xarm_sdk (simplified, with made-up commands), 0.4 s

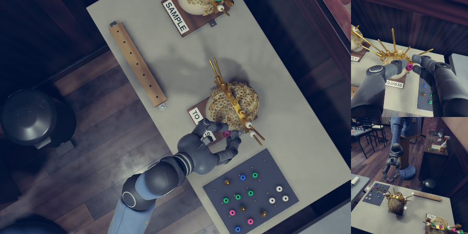R 640 -883 323, 42 -65 -63, -79 -60 9, 10, tips 0 -17 177, 15 14 177, -15 18 178. Base. Camera 575 -757 1520, 9 1 -100, -2 -100 -1
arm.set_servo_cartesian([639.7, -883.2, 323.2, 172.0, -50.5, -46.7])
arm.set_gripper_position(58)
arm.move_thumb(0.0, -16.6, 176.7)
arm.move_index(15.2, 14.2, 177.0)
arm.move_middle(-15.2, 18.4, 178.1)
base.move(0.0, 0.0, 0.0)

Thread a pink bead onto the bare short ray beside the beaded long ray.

arm.set_servo_cartesian([650.9, -884.5, 338.8, 174.0, -50.3, -48.5])
arm.set_gripper_position(0)
arm.move_thumb(0.0, -13.5, 175.6)
arm.move_index(15.2, 14.6, 176.9)
arm.move_middle(-15.2, 12.6, 176.8)
base.move(0.1, 0.0, 0.0)
